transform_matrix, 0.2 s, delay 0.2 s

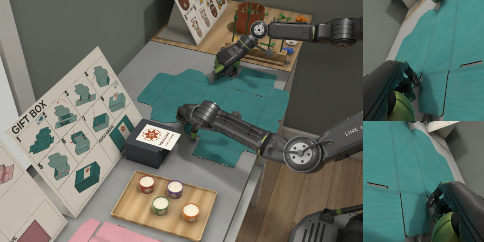R 655 -173 2, 22 3 -97, 55 82 15, 31, tips 15 15 108, 16 78 108, 6 43 74, -10 40 66, -22 39 60. L 657 151 3, 25 -5 -97, -54 82 -18, 31, tips 15 -15 107, 16 -79 108, 6 -43 74, -10 -40 66, -21 -39 59. Base. Camera 265 1139 948, 30 -70 -65, -92 -40 1
right matrix: -0.808 0.545 0.224 0.655 0.565 0.825 0.029 -0.173 -0.169 0.150 -0.974 0.002; gripper: 0.031; thumb: 0.015 0.015 0.108; index: 0.016 0.078 0.108; middle: 0.006 0.043 0.074; ring: -0.010 0.040 0.066; little: -0.022 0.039 0.060
left matrix: -0.801 -0.544 0.248 0.657 -0.571 0.820 -0.046 0.151 -0.179 -0.178 -0.968 0.003; gripper: 0.031; thumb: 0.015 -0.015 0.107; index: 0.016 -0.079 0.108; middle: 0.006 -0.043 0.074; ring: -0.010 -0.040 0.066; little: -0.021 -0.039 0.059
base: 0.000 0.000 0.000

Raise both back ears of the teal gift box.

right matrix: -0.805 0.545 0.235 0.645 0.566 0.824 0.030 -0.172 -0.177 0.157 -0.972 0.009; gripper: 0.030; thumb: 0.017 0.016 0.107; index: 0.016 0.079 0.108; middle: 0.006 0.044 0.074
left matrix: -0.799 -0.544 0.258 0.647 -0.572 0.819 -0.047 0.149 -0.185 -0.185 -0.965 0.009; gripper: 0.030; thumb: 0.017 -0.016 0.107; index: 0.015 -0.079 0.107
base: -0.042 0.000 0.000
